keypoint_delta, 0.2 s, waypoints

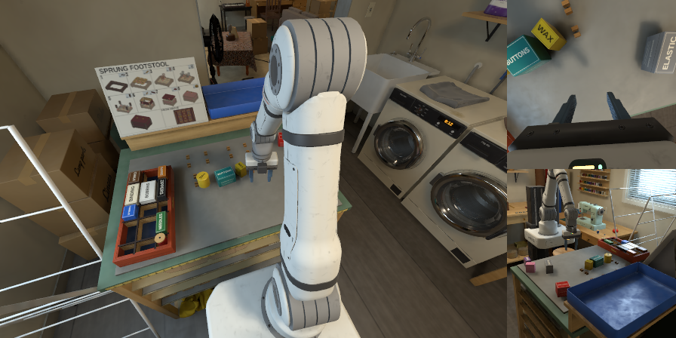R 27 597 505, -1 100 0, 100 1 6, 57. Base. Camera 715, 0 73 68, 100 0 0

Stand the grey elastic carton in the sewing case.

R595500545502501506503499496 B500500500
